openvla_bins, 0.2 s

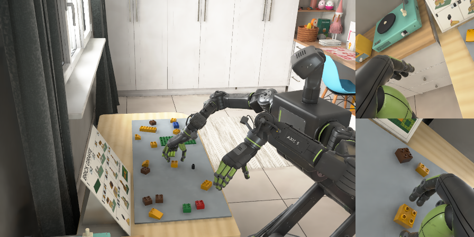R -12 195 1700, -1 92 40, -100 -2 3, 49, tips 15 14 124, 24 78 125, 6 78 125, -10 40 66, -21 39 60. L 182 205 1184, 0 92 40, 93 -15 35, 96, tips 15 12 123, 21 -106 124, 4 -106 125, -13 -107 122, -28 -104 102. Base. Camera 911, 1 -92 -40

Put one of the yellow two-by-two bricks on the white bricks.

126 140 133 128 128 128 113 128 133 128 128 123 128 128 124 128 128 128 128 128 128 128 128 128 128 128 128 128 255 128 128 128 128 128 128 128 128 128 128 128 128 128 128 128 128 128 128
